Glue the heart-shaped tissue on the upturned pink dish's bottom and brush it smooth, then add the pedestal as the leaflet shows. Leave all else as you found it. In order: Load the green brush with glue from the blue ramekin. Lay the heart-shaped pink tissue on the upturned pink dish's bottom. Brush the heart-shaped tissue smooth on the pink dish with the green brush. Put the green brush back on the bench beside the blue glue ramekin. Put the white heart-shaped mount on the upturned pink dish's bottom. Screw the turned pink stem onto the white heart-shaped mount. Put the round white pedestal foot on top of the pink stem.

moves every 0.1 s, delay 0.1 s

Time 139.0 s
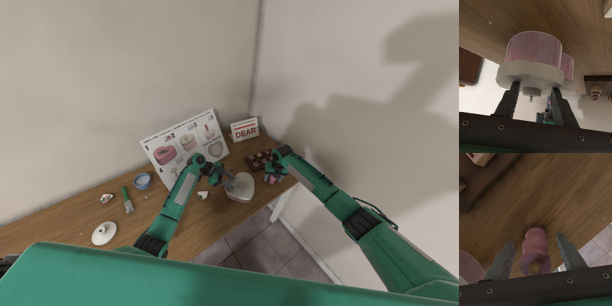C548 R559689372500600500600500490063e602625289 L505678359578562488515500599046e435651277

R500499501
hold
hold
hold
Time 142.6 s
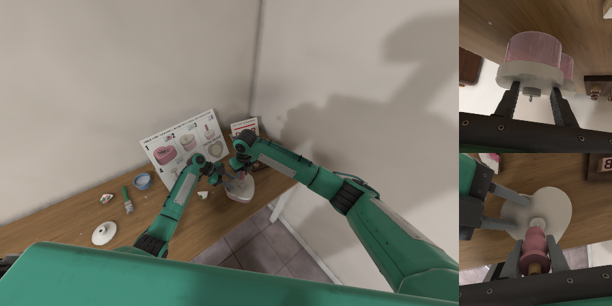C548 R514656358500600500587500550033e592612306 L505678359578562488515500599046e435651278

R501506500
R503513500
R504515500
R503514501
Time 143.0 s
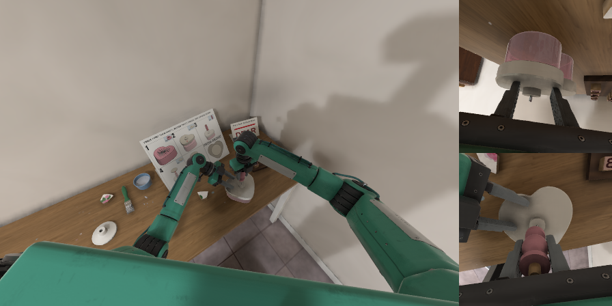C548 R515659358500600500587500550033e592613305 L505678359578562488515500599046e435651278

R501512500
R500509500
R500505500
hold
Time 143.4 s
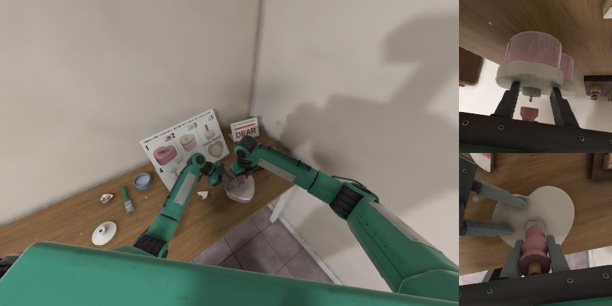C548 R516664358500600500587500550033e592614304 L505678359578562488515500599046e435651278

hold
hold
R500500500
R500503500
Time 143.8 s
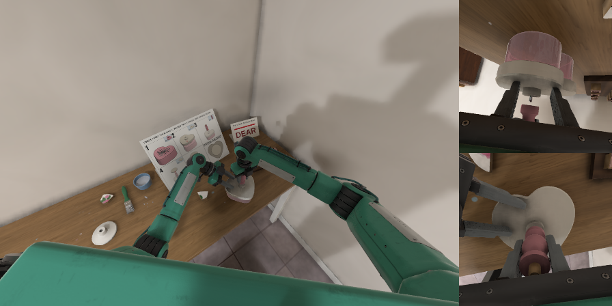C548 R516665358500600500587500550033e592614304 L505678359578562488515500599046e435651278

R500505500
R500505500
R500505500
R500500500
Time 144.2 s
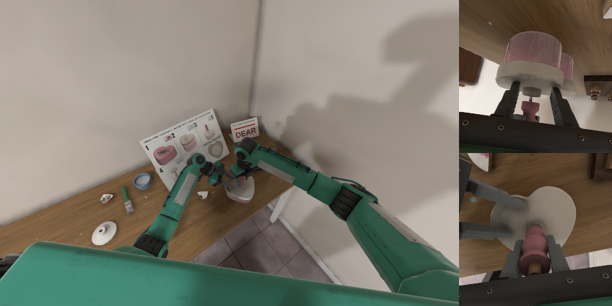C548 R516666358500600500587500550033e592615304 L505678359578562488515500599046e435651278

hold
hold
hold
hold
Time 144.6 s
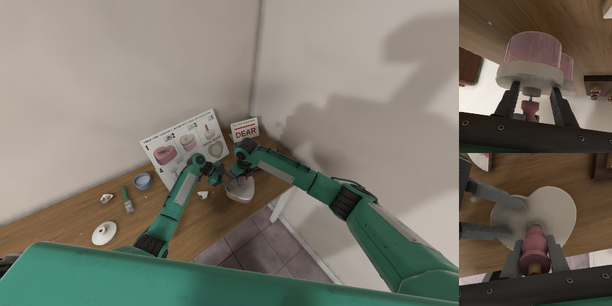C548 R516666358500600500587500550033e592615304 L505678359578562488515500599046e435651278

hold
hold
R500500500
R500502500
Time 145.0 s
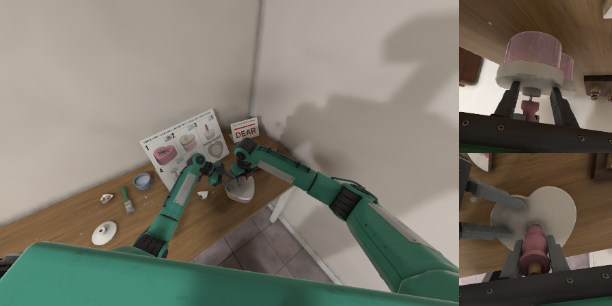C548 R516666358500600500587500550033e592615304 L505678359578562488515500599046e435651278

R500503500
R500504500
R500504500
R500503500
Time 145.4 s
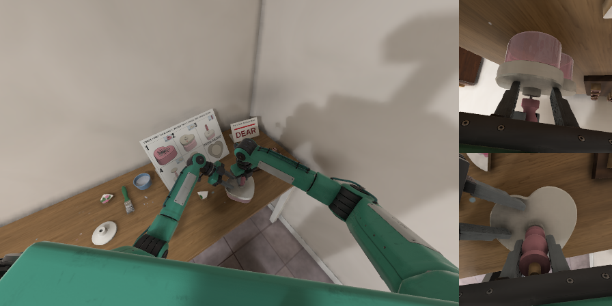C548 R516668358500600500587500550033e592615304 L505678359578562488515500599046e435651278

R500503501
hold
hold
R500504500
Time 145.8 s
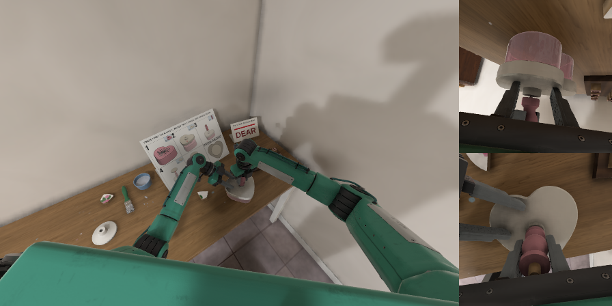C548 R515668358500600500587500550033e592615304 L505678359578562489515500599046e435651278

hold
R501503500
hold
hold
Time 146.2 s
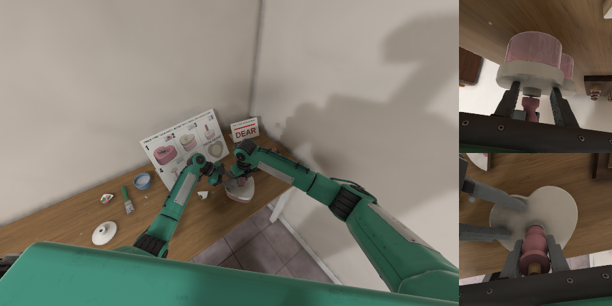C548 R516668358500600500587500550033e592615304 L505678359578562488515500599046e435651278

hold
hold
R501504500
R501504499
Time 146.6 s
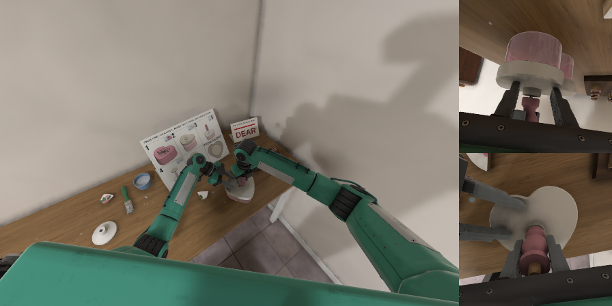C548 R516668358500600500587500550033e592615304 L505678359578562488515500599046e435651278

hold
R500503499
R499503500
R500504500
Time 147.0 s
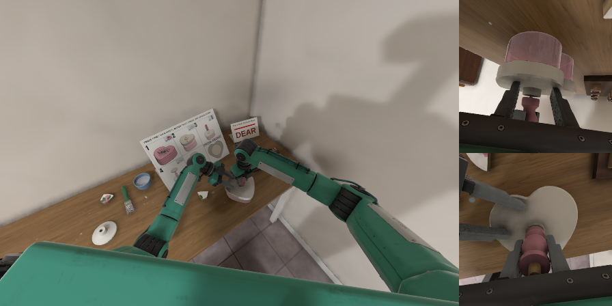C548 R516668358500600501587500550033e592615304 L505678359578562488515500599046e435651278

hold
R500503501
R500503502
R501504501
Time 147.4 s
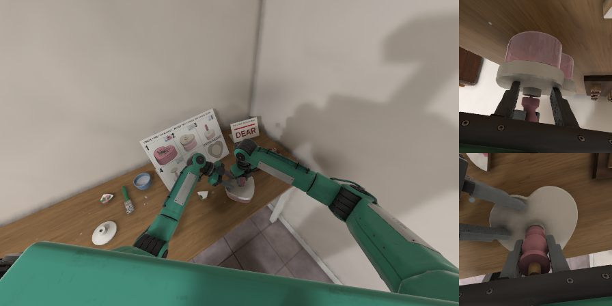C548 R515668358500600500587500550033e592615304 L505678359578562488515500599046e435651278

R502503501
R502503502
R502503501
R503504500 L500512498
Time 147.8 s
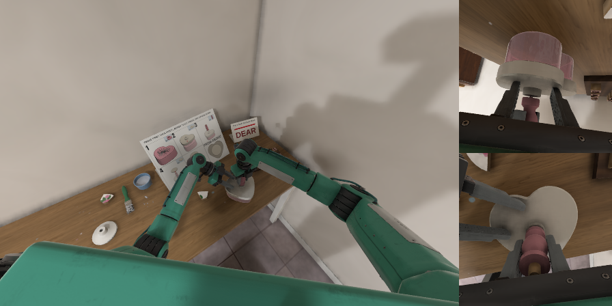C548 R516668358500600500587500550033e592615304 L506678359578562488515500599046e435651278

hold
R503503499
R502503498
R502504498
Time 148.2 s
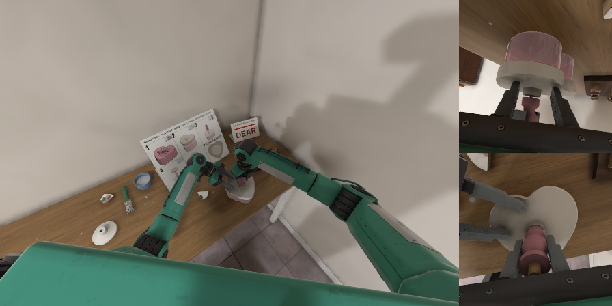C548 R516668358499600501587500550033e592615303 L506678359578562488515500599046e436651278

hold
R501504497
R500504497
hold
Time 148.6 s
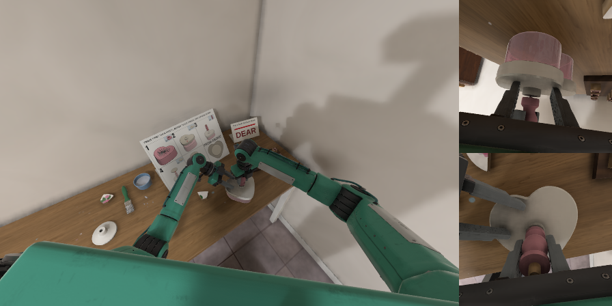C548 R516668358499600501587500550033e592615303 L506678359578562488515500599046e435651278

R499504498
R498504498
hold
R498504499
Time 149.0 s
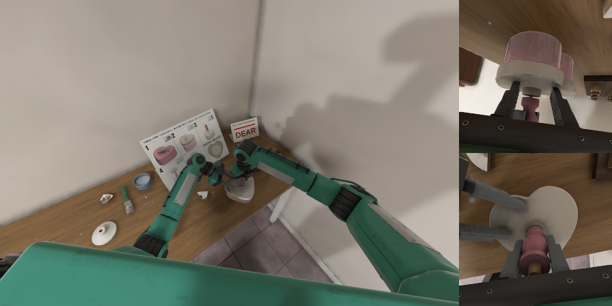C548 R515668358500600501587500550033e592615303 L505678359578562488515500599046e435651278

R497504500
hold
R498503501
R498503502
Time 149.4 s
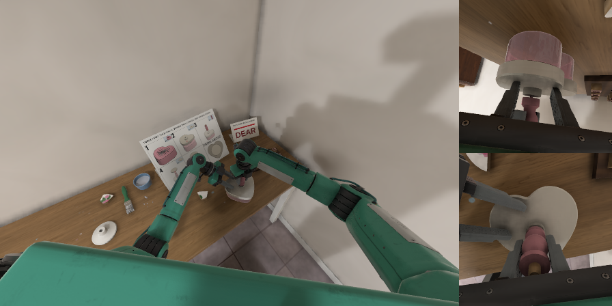C548 R515668358500600501587500550033e591615304 L505678359578562489515500599046e435651278

R498503503
hold
R499503503
R500503502
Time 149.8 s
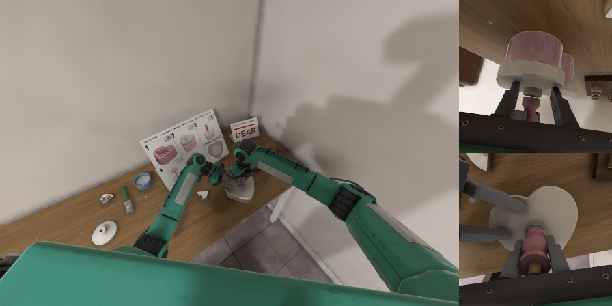C548 R515668359500600500587500550033e591615304 L505678359578562489515500599046e435651279

R501503500
R501503499
R502503498
R502503497
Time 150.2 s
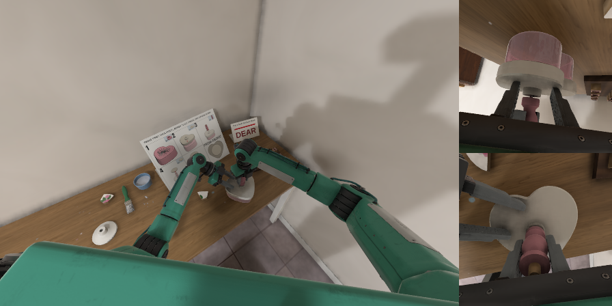C548 R516668358500600500587500550033e592615304 L506678359578562488515500599046e435651278

hold
R501504497
hold
R502504497
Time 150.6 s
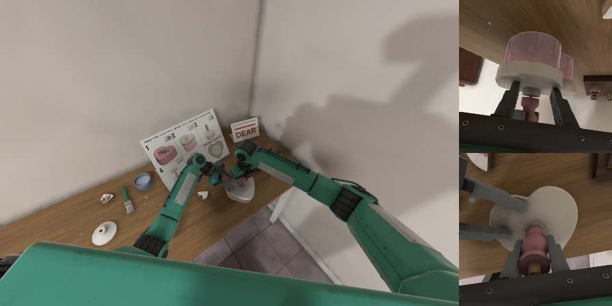C548 R516668358499600501587500550033e592615303 L506678359578562488515500599046e435651277

R503504497
R503504496
R504504495
R501500500500500500500
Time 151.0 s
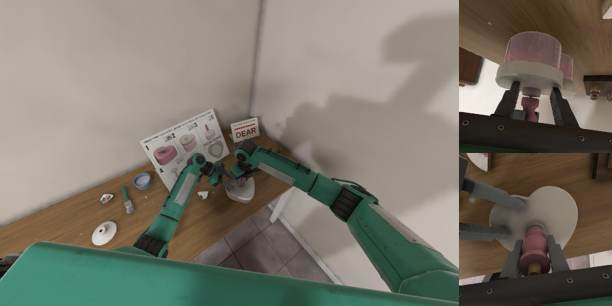C548 R516668357499600501587500550033e593615303 L506678359578562488515500599046e436651277

hold
hold
hold
hold
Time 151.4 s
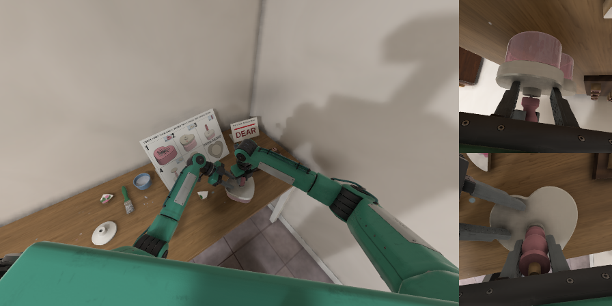C548 R516668358499600501587500550033e592615303 L505678359578562488515500599046e435651277

hold
R501500499500515500500
R501500499500531500500
R501500500499542500500
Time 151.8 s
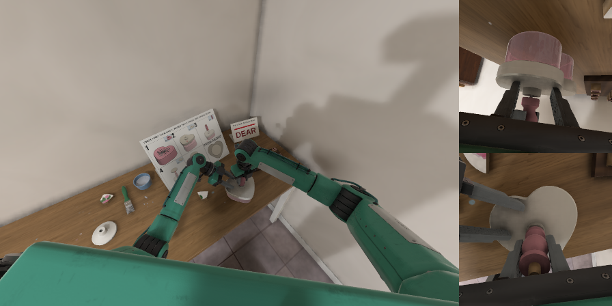C548 R516668358499600501591500542033e592616303 L506678359578562488515500599046e435651277

R502500500499549501500
R502500500500551501500
R503500500500551501500
R503500500500551501500
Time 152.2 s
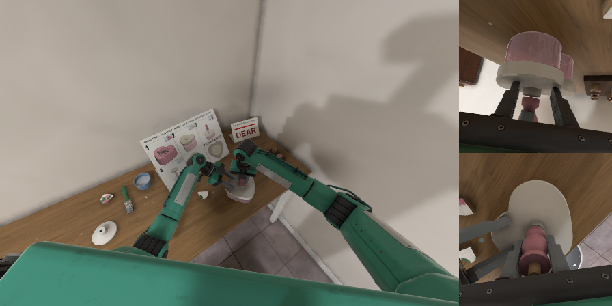C548 R515668358500600501597500474033e589622299 L506678359578562488515500599046e436651277

R504500500500552501500
R504500500500552501500e485519485
R504500499500552501500
R504500499500551501500
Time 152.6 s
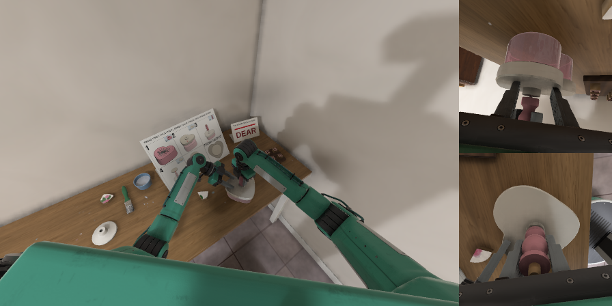C548 R515668358500600501551501414033e582629294 L506678359578562488515500599046e436651277

R504500499500552501500
R504500498500552501500
R504500498500552501500
R504500498499551500500
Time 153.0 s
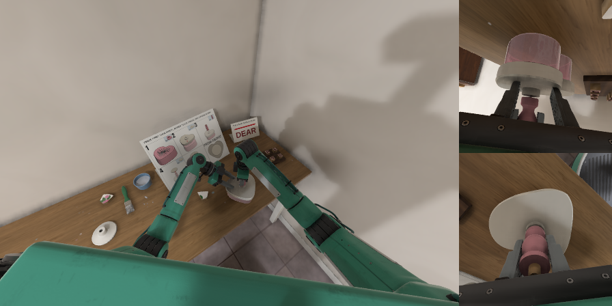C548 R515668358499600501475501403033e575636287 L506678359578562488515500599046e436651277

R503500498499551500500
R502500497499551501500
R502500497499552501500
R501500497498551501500
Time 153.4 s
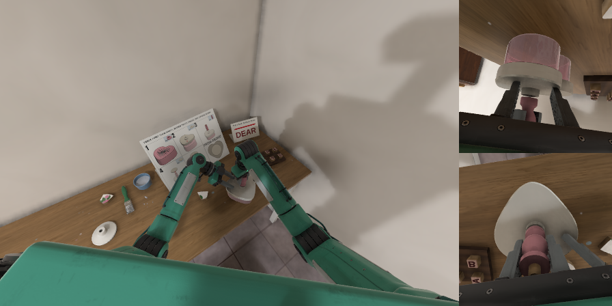C548 R516668358500600502414501448033e564641281 L506677358578562488515500599046e435651277

R500500497499551502500 L500511497
R500500497499552502500
R499500497499551503500e482502493
R498500497500551503500e494500497
